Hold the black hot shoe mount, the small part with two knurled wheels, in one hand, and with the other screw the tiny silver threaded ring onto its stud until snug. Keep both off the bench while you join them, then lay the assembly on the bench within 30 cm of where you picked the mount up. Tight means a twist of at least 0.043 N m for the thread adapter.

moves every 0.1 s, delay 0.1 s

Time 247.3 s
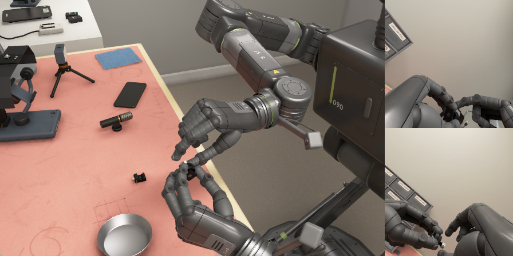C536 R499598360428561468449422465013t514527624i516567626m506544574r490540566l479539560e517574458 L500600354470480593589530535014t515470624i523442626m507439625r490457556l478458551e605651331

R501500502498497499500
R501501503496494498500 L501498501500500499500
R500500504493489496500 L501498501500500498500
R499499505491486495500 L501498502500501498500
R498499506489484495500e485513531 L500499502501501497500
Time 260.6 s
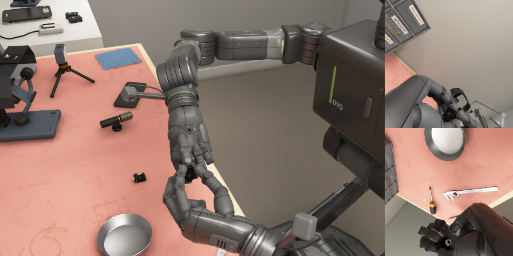C536 R499602358515479403506598480009t515529624i515562625m507544568r490540560l479540554e505602485 L500600354469481593595501532014t515469624i524443625m506438625r490457556l478458551e610641322

Rt502515496m500500497r500501497l500501498 Lt500491497i499502499m500506497
Lt501500500i500499500m500501500
Rm500500497l500501498 Lt500501500m500499500
Lt501501500i500498500m500499500
Rm500501498r499501499l500501499 Lt500502500i500498500m500498500
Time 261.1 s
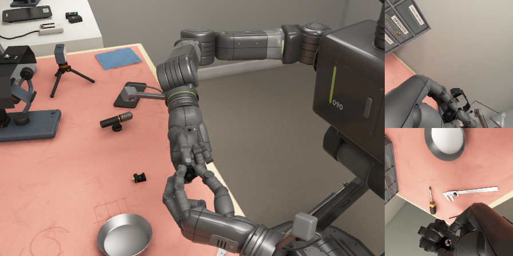C536 R499602358515479403506598480009t515529624i515562625m507544565r490541557l479541552e505602485 L500600354469481593595501532016t515471624i524442625m506436626r490457556l478458551e610641322

Lt500502500i500497500m500498500
Lt500508500i500487500m500491500r500502504l500501503
Rr500502499 Lt500507500
Lt500505500i500490500m500495500r500502507l501502506
Lr500500504l500501503
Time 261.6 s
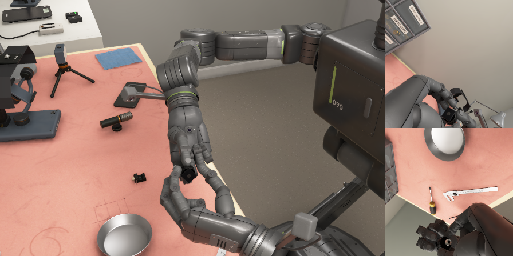C536 R499602358515479403506598480009t515529624i515562625m507545563r490542556l478542551e505602485 L500600354469481593595501532032t515477624i524432625m506429626r490458558l478459553e610641322

Lr500500504
Lr500500502l500500502
Lr500500502
Lr500500502
Ll501500502
Lr500501501
Lr500501501
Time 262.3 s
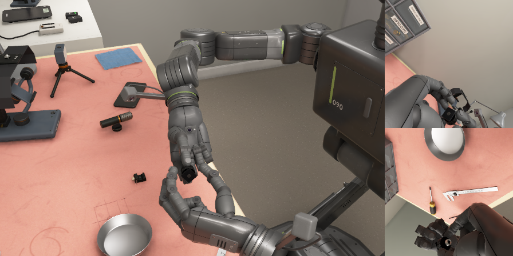C536 R499602358515479403506598480009t515529624i515562625m507545563r490543556l478542551e505602485 L500600354469481593595501532036t515479624i524428625m506428626r490460566l479461559e610641322

hold
Ll500501501
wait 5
L500499502
hold
hold
hold
R500499504 L502496495
R499500507 L503493489
R499501511 L504489483
R499502514500500501500e499500511 L504488481
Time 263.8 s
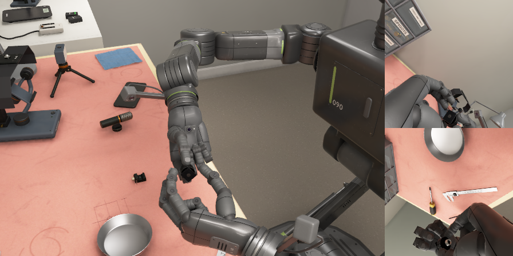C536 R499602359515479403506598480009t515529624i515562625m507545563r490543556l478542551e505602486 L500599351469481593595501532036t515479624i524428625m506428626r490460566l479461560e610640322

R497502516501496506500e500501512 L504488480
R496502515502492511500 L504488480
R495502514502488515500 L504489483
R495503513503487516500 L503491486
R494504512503487517500 L502494492
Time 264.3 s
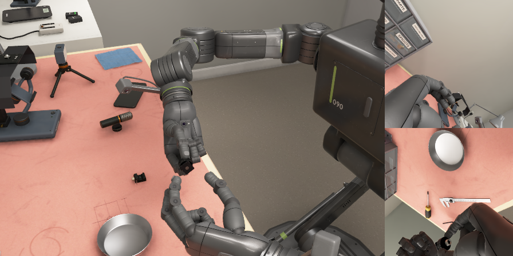C536 R497604366529485406493598483009t515529624i515562625m507545563r490543556l478542551e504604491 L502594341469481593595501532036t515479624i524428625m506428626r490460566l479461560e610636320

R494503511503487517500
R495504511503487517500
R495504511503487516500
R494504511503487517500
R494505510503487517500
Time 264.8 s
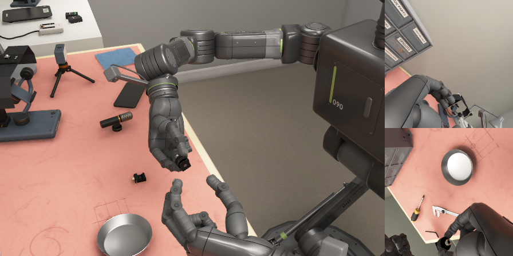C536 R495607371550500413472594484009t515529624i515562625m507545563r490543556l478542551e504604490 L502593339469481593595501532036t515479624i524428625m506428626r490460566l479461560e610636320

R494505510503487517500
R494505509503487516500
R494505509503487517500
R494506508503487517500
R494506508503487517500
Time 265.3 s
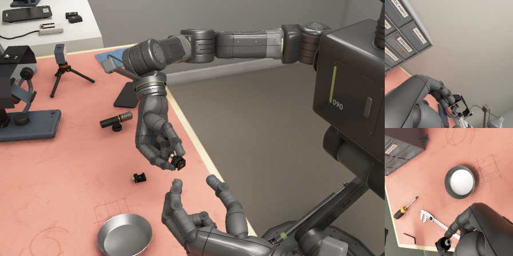C536 R492612377566523429448582478009t515529624i515562625m507545563r490543556l478542551e505601487 L502593339469481593595501532036t515479624i524428625m506428626r490460566l479461560e610636320

R494506508503488516500
R494506508503488517500
R495507507503487517500e500492494
R495506506503487517500
R495506506503487517500
